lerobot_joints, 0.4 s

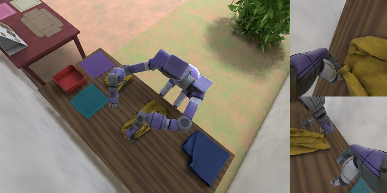R joints 98 44 -25 99 71 -97 -1, 582 -223 126, 0 0 -100, 80 60 0, 52, tips 15 13 124, 21 80 125, 4 80 125, -13 81 122. L joints 130 18 -94 83 49 -75 39, 676 42 34, 17 42 -89, -92 39 0, 0, tips 16 -35 125, 21 -50 126, 5 -49 126, -13 -47 121. Torso joints 251. Base. Camera 817 210 1196, -36 -26 -89, -67 74 6
{"right_j1.pos": 98.1, "right_j2.pos": 43.5, "right_j3.pos": -25.4, "right_j4.pos": 98.8, "right_j5.pos": 70.9, "right_j6.pos": -96.9, "right_j7.pos": -1.1, "right_grip.pos": 54, "right_thumb_x.pos": 14.8, "right_thumb_y.pos": 13.3, "right_thumb_z.pos": 124.5, "right_index_x.pos": 21.2, "right_index_y.pos": 80.3, "right_index_z.pos": 125.0, "right_middle_x.pos": 4.0, "right_middle_y.pos": 80.5, "right_middle_z.pos": 125.1, "right_ring_x.pos": -12.6, "right_ring_y.pos": 81.1, "right_ring_z.pos": 121.8, "left_j1.pos": 129.6, "left_j2.pos": 18.1, "left_j3.pos": -94.5, "left_j4.pos": 83.0, "left_j5.pos": 49.4, "left_j6.pos": -75.5, "left_j7.pos": 39.4, "left_grip.pos": 0, "left_thumb_x.pos": 16.0, "left_thumb_y.pos": -35.0, "left_thumb_z.pos": 125.3, "left_index_x.pos": 21.3, "left_index_y.pos": -50.4, "left_index_z.pos": 125.7, "left_middle_x.pos": 5.0, "left_middle_y.pos": -48.9, "left_middle_z.pos": 126.0, "left_ring_x.pos": -12.6, "left_ring_y.pos": -47.2, "left_ring_z.pos": 121.2, "t1.pos": 250.6, "forward.pos": 0.0, "left.pos": 0.0, "turn_left.pos": 0.0}

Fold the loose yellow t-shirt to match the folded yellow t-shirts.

{"right_j1.pos": 97.5, "right_j2.pos": 44.3, "right_j3.pos": -24.8, "right_j4.pos": 99.8, "right_j5.pos": 71.0, "right_j6.pos": -96.9, "right_j7.pos": -0.1, "right_grip.pos": 54, "right_thumb_x.pos": 14.8, "right_thumb_y.pos": 12.7, "right_thumb_z.pos": 124.2, "right_index_x.pos": 21.2, "right_index_y.pos": 80.9, "right_index_z.pos": 124.9, "right_middle_x.pos": 3.9, "right_middle_y.pos": 80.9, "right_middle_z.pos": 125.1, "right_ring_x.pos": -12.7, "right_ring_y.pos": 81.2, "right_ring_z.pos": 121.8, "left_j1.pos": 129.0, "left_j2.pos": 17.0, "left_j3.pos": -95.1, "left_j4.pos": 82.5, "left_j5.pos": 48.2, "left_j6.pos": -75.3, "left_j7.pos": 39.6, "left_grip.pos": 0, "left_thumb_x.pos": 20.0, "left_thumb_y.pos": -73.1, "left_thumb_z.pos": 106.7, "left_index_x.pos": 18.4, "left_index_y.pos": -28.4, "left_index_z.pos": 114.3, "left_middle_x.pos": 5.0, "left_middle_y.pos": -37.3, "left_middle_z.pos": 119.2, "left_ring_x.pos": -12.6, "left_ring_y.pos": -47.5, "left_ring_z.pos": 121.1, "t1.pos": 250.6, "forward.pos": 0.1, "left.pos": -0.1, "turn_left.pos": 0.0}
